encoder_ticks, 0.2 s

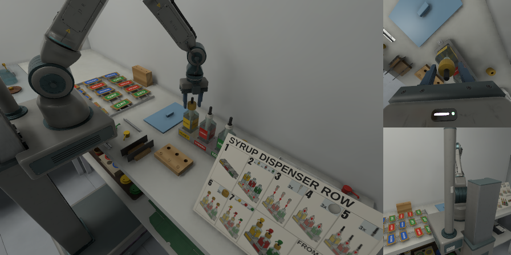R joints 15 34 -20 109 17 40 -103, 477 -247 180, 0 1 -100, 85 -53 0, 54. Torso joints 603. Base. Camera -74 -706 648, 59 49 -64, 67 -74 6
2223,2437,1823,3284,2246,2507,874,54,603,0,0,2048

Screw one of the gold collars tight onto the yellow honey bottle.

2282,2426,1900,3283,2178,2500,613,54,602,0,0,2048
